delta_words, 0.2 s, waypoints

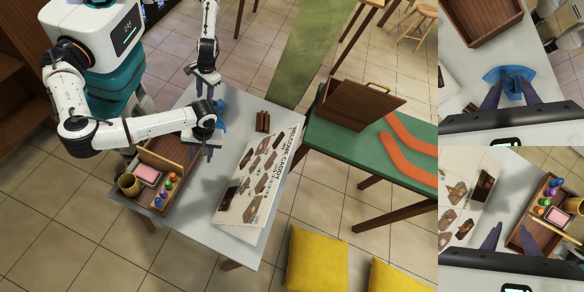R 9 759 400, 0 100 0, -100 0 7, 50. L 14 792 721, 1 100 -1, -71 2 70, 50. Base. Camera 935, 9 86 51, 99 -10 0

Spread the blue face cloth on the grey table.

R right 22 down 19 away 52 ccw 18 tipright 1 L left 14 down 17 away 24 ccw 19 B500500500
